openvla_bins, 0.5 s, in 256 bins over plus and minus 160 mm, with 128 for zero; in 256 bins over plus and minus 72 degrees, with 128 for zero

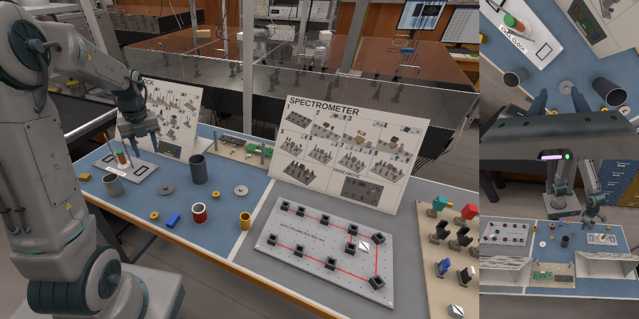R -304 -30 762, 0 78 62, 90 -27 34, 47. Base. Camera 595, -1 -78 -62

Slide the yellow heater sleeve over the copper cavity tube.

209 170 99 128 128 128 109 128 128 128
